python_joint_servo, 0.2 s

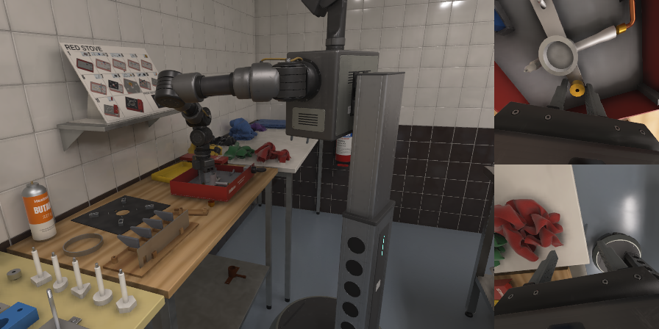R joints 100 59 -120 131 -71 -19 50, 403 -381 133, 16 -7 -98, -93 -34 -13, 76. L joints 89 29 -121 100 -60 -6 -124, 494 236 44, 0 0 -100, -97 24 0, 32. Torso joints 865. Camera -445 1059 513, 62 -73 -30, -77 -64 -2
right.servo_j([1.753, 1.030, -2.087, 2.293, -1.240, -0.337, 0.872])
right.gripper.move(0.076)
left.servo_j([1.558, 0.502, -2.107, 1.744, -1.039, -0.098, -2.164])
left.gripper.move(0.032)
torso.move(0.865)

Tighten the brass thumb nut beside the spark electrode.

right.servo_j([1.753, 1.030, -2.087, 2.292, -1.240, -0.337, 0.872])
left.servo_j([1.513, 0.523, -2.025, 1.736, -1.101, -0.123, -1.655])
left.gripper.move(0.039)
